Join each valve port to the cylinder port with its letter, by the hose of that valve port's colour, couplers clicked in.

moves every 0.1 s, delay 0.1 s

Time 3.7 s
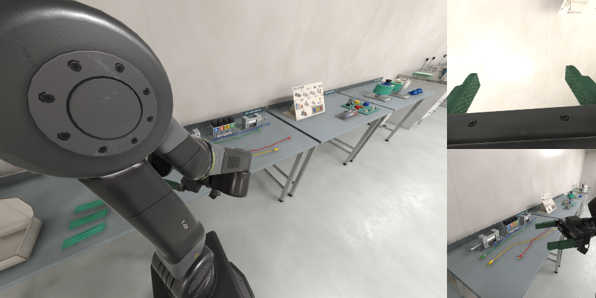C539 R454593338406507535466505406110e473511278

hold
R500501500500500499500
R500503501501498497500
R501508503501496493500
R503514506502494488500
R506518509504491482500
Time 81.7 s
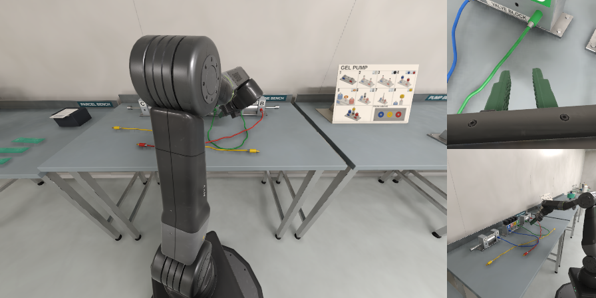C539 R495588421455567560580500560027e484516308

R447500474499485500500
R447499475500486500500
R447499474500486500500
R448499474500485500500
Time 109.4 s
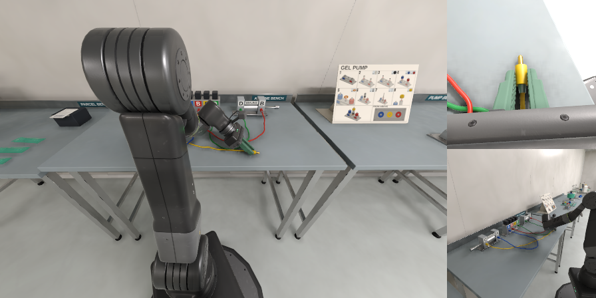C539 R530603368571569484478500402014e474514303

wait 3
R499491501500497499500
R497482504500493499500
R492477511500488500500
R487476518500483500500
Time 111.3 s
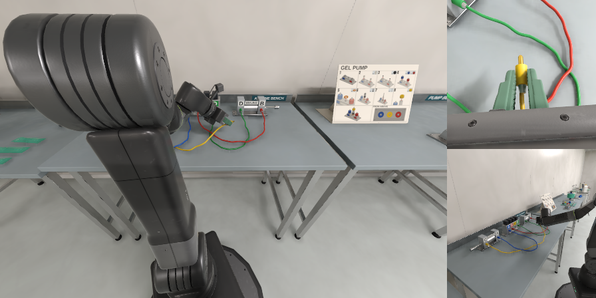C539 R505586400557568546563500422014e472512289

R481500519500480501500
R480500519500481501500
R479501519500481500500
R479503521500480500500
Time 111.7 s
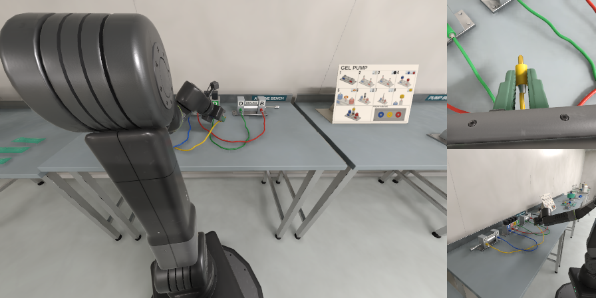C539 R497586409541568561583500444014e472512289

R478504523500480500500
R478506524500481500500
R476509526500481500500
R476510528500481501500
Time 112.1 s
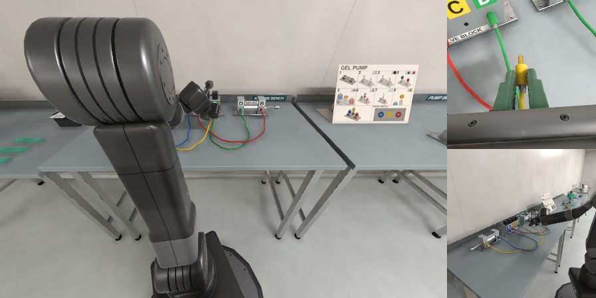C539 R487588419522568570595500470014e472512294

R477512529500483501500
R480512526500485500500
R486510519500489500500
R491506512500494500500
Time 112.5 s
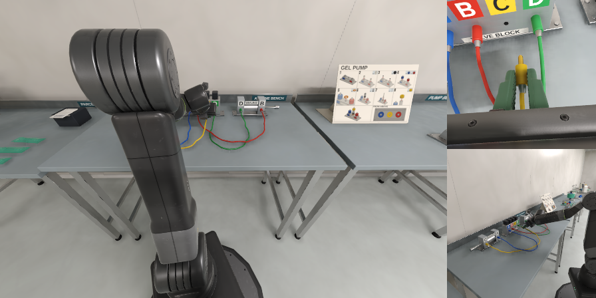C539 R477593431503568573600501495014e470514305

R496502505
R498500501500499500500
hold
hold
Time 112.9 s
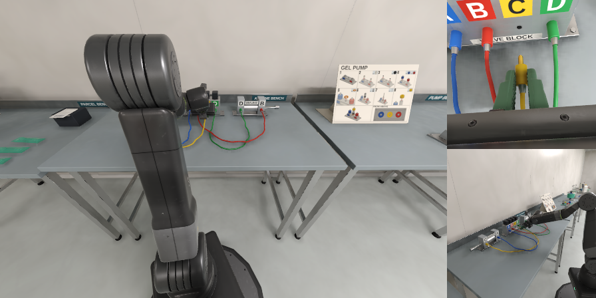C539 R475595434499568573600501501014e470515308

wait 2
R501499498
hold
R500499498
hold
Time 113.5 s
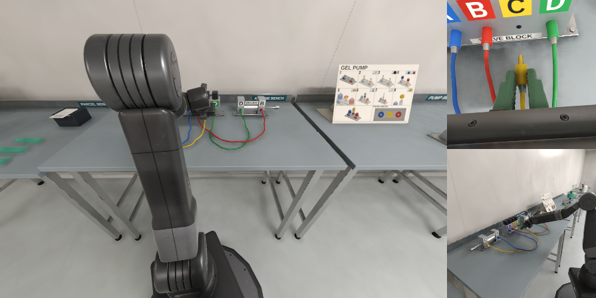C539 R475595434499568573600501501014e470515308

hold
hold
R500499507
R500499514500500499500
R500500519
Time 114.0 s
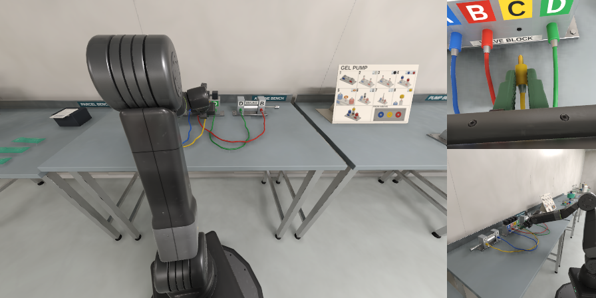C539 R475595436499568573600501501014e470516309

R500499520
R500499517
R500499511
R500498508
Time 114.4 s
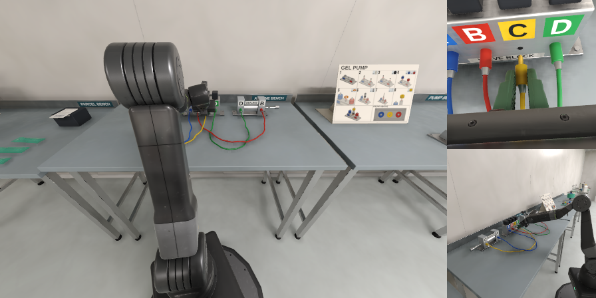C539 R475595444499569573600500501014e469518316

R500499508
R500499509
R500499510
R500499511
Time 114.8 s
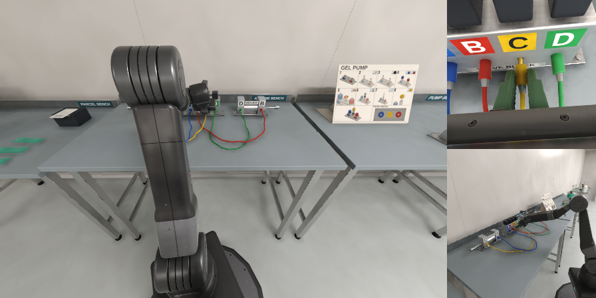C539 R475595448500569573600500501014e469519320

R500500514
R500500515
R500501517
R500501514
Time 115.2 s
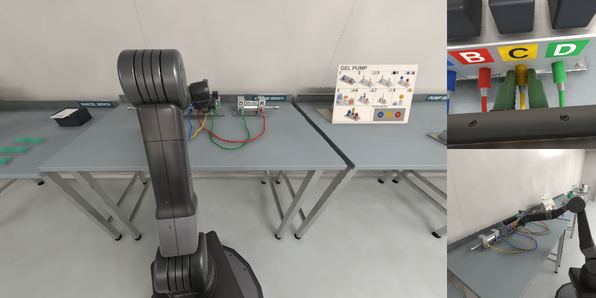C539 R475595451499570571600500501014e469521324

hold
R500500509
R500500504
R500499499
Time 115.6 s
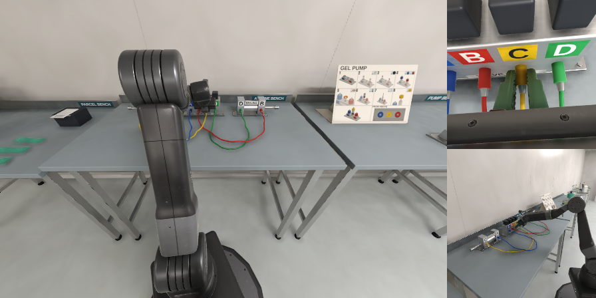C539 R475595451499570571600500501013e469521324

R500499494
R500499493
hold
hold
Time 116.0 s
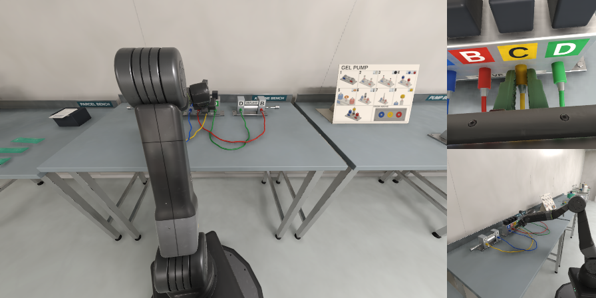C540 R475595450499568574600500501013e469520321

R500499497499500500510
R500499499499500500514
hold
hold
hold
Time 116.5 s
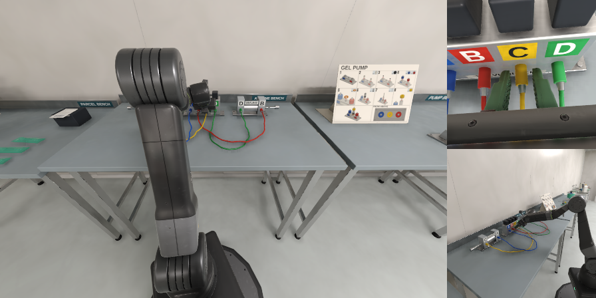C539 R475595450499568573600500501027e469520322

R499498499
R500492495
R500483489500500500505
R500473478
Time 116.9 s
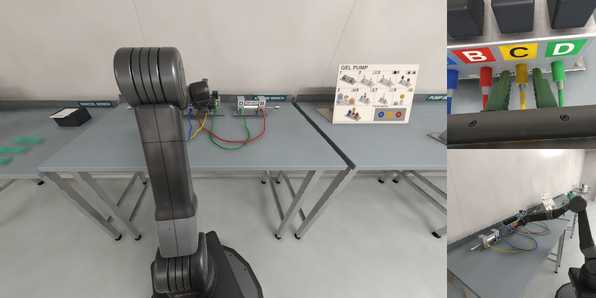C539 R475593449499568573600500501027e469520321

R500467468500500500515
R500466461
R500469459500500500510
R500474462
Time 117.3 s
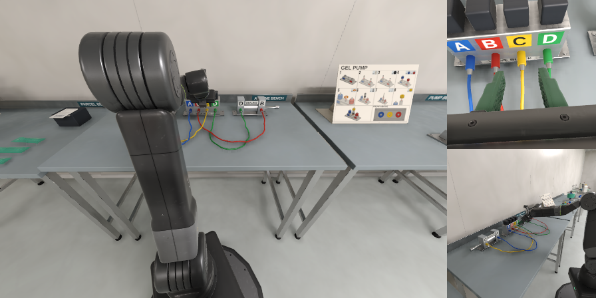C539 R476579435499568573600500501048e470515306

R500479469
R499486479
R499491487
R500496494
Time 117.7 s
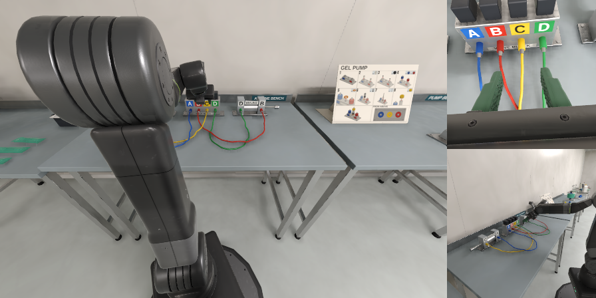C539 R475571424499568573600500501048e472512292

R500499498500500500503
hold
hold
hold
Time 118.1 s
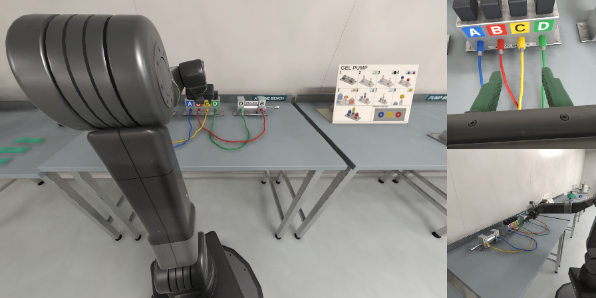C539 R475571423499568573600500501051e472512290

hold
hold
hold
hold
